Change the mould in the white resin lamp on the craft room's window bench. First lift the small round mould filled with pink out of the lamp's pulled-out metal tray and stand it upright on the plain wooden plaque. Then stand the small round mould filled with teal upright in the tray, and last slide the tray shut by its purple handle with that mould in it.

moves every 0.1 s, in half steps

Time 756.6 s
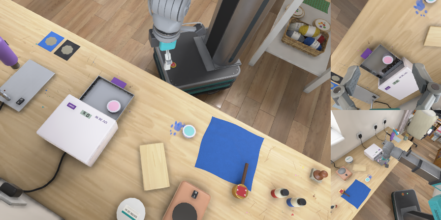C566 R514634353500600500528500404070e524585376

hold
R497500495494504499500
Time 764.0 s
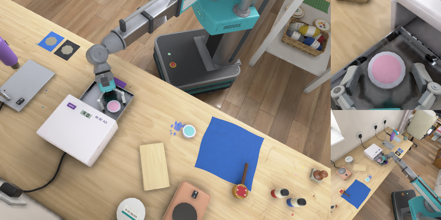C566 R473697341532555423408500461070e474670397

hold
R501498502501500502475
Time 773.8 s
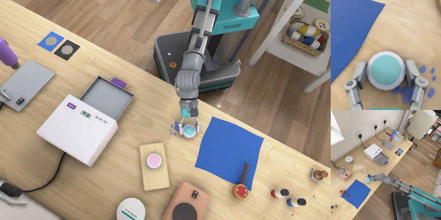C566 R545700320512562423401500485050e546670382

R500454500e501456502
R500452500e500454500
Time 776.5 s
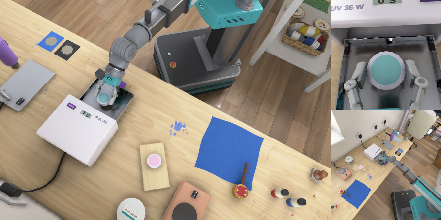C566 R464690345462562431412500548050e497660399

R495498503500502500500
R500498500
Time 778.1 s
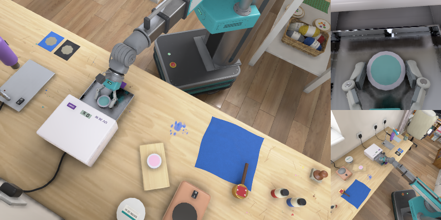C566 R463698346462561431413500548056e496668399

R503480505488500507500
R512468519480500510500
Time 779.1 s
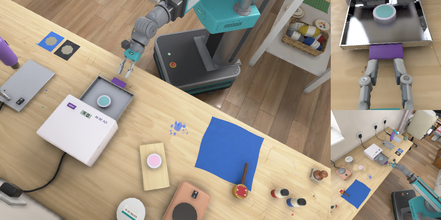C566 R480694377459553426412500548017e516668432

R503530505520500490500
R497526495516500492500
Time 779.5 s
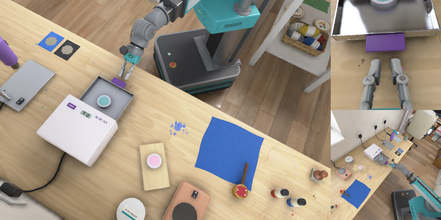C566 R480698376462562431412500548014e514668429

hold
hold
R500500500500500500500
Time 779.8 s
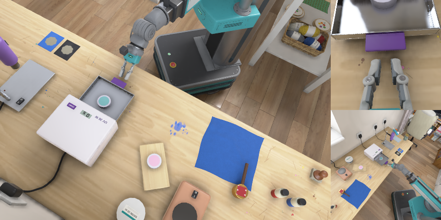C566 R480698376462563432412500548014e514668429

R499500498
R495500492
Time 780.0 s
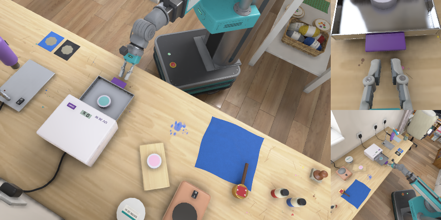C566 R480698376462563432412500548014e514668429

R489500483
R486500474
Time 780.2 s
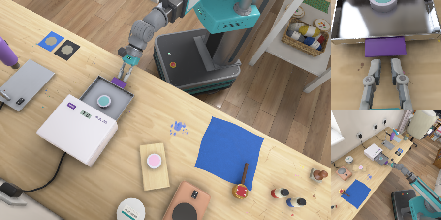C566 R479698374462563432412500548014e513668427

R483500468
R477500460
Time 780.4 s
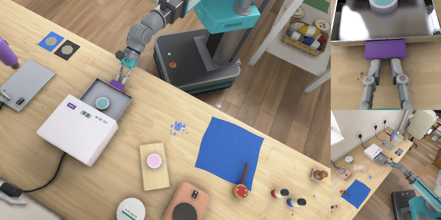C566 R477698370462563432412500548014e511668424

R473500453
R471500445
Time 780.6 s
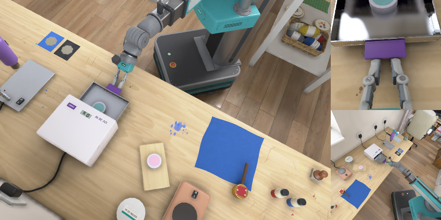C566 R474698365462563432412500548014e508668419

R468500442
R467500440
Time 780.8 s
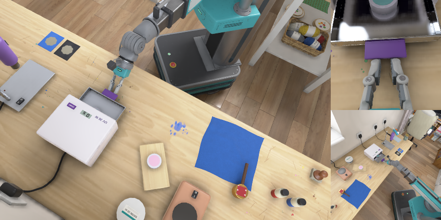C566 R470698358462563432412500548014e504668413

R467500440
R471500445
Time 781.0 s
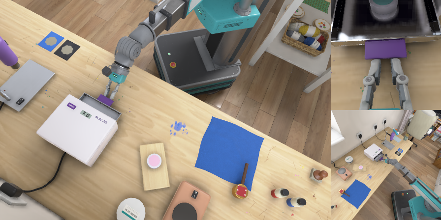C566 R467698352462563432412500548014e501668407

R475500452
R478500462
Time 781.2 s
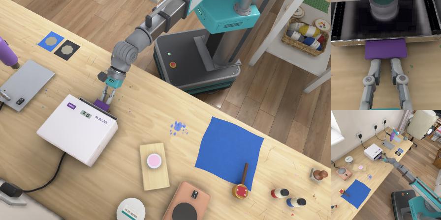C566 R464698347462563432412500548014e498668401

R483500468
R486500478
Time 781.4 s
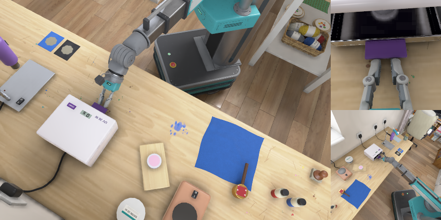C566 R463698344462563432412500548014e496668398

R490500485
R495500492
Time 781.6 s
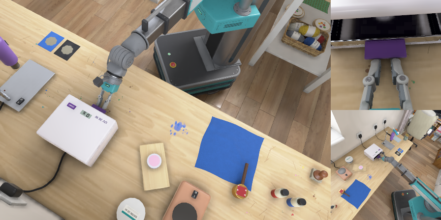C566 R462698343462563432412500548014e495668396

hold
hold
R508498514498500501500
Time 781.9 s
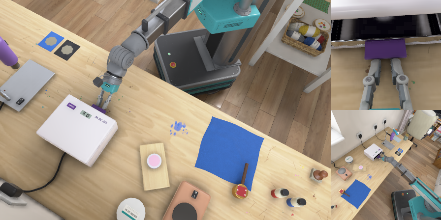C566 R462698343462563432412500548014e495668396

R518494533497500502540
R531482556490500506540
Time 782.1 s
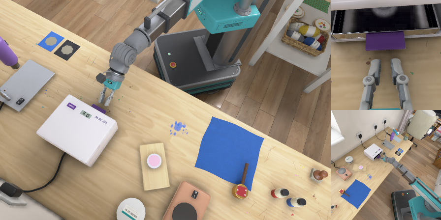C566 R464698347462561431412500548016e497668400

R538470568483500511540
R534466561479500511540
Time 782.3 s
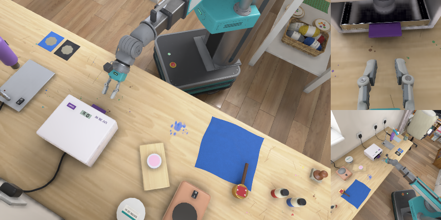C566 R469694355459554426412500548030e502668409

R524466546480500510540
R515474528485500510536
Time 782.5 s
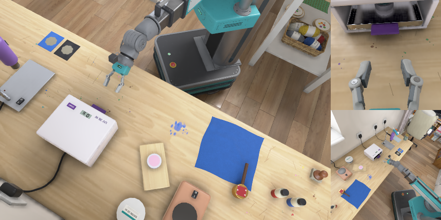C566 R471691359457547423412500548046e506668416

R511482517490500506500
R504490507
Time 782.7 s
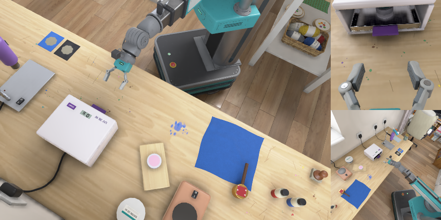C566 R472689361457544421412500548063e508668419

R502496503498500501500
hold
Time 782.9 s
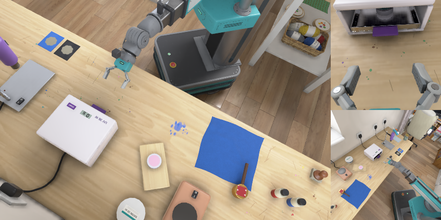C566 R472689361456544421412500548070e508668419

hold
hold
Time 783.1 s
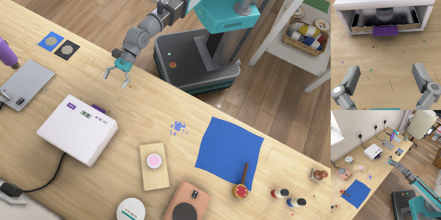C566 R472689361456544421412500548070e508668419

hold
hold
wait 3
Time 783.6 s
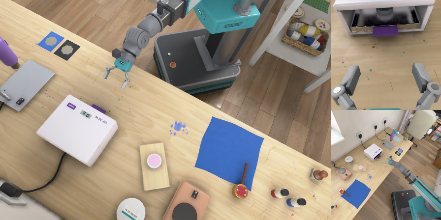C566 R472689361456544421412500548070e508668419

hold
hold
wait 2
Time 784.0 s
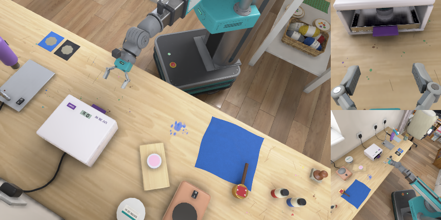C566 R472689361456544421412500548070e508668419

hold
hold
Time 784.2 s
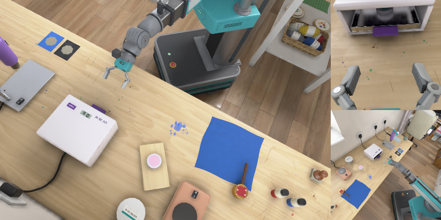C566 R472689361456544421412500548070e508668419

done
